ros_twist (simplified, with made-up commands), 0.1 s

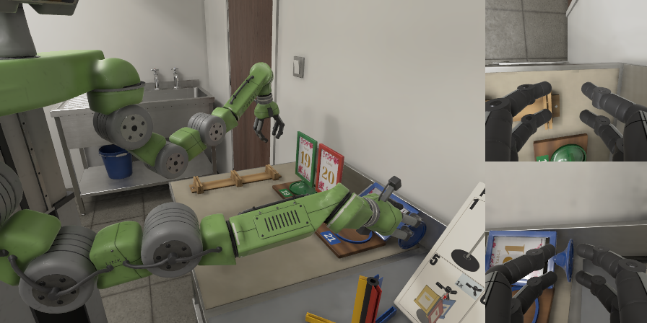R 772 210 126, 66 62 -42, 63 -76 -14, 22, tips 18 -19 146, 18 19 146, -18 19 146, -18 -19 146. L 393 710 145, 11 17 -98, 86 48 18, 33, tips 19 25 147, 18 -25 147, -18 -25 146, -18 25 146. Base. Camera 540 -463 541, -20 90 -40, 98 21 -2

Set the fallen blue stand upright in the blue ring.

right_twist: {linear: {x: 0.003, y: 0.002, z: -0.070}, angular: {x: 0.00, y: 0.00, z: 0.00}}
right_gripper: {position: 0.022}
right_thumb: {thumb_x: 0.000, thumb_y: 0.000, thumb_z: 0.000}
right_index: {index_x: 0.000, index_y: 0.000, index_z: 0.000}
right_middle: {middle_x: 0.000, middle_y: 0.000, middle_z: 0.000}
right_ring: {ring_x: 0.000, ring_y: 0.000, ring_z: 0.000}
left_twist: {linear: {x: 0.002, y: 0.001, z: -0.077}, angular: {x: 0.00, y: 0.00, z: 0.00}}
left_gripper: {position: 0.033}
left_thumb: {thumb_x: 0.000, thumb_y: 0.000, thumb_z: 0.000}
left_index: {index_x: 0.000, index_y: 0.000, index_z: 0.000}
left_middle: {middle_x: 0.000, middle_y: 0.000, middle_z: 0.000}
left_ring: {ring_x: 0.000, ring_y: 0.000, ring_z: 0.000}
cmd_vel: {linear: {x: 0.000, y: 0.000}, angular: {z: 0.00}}
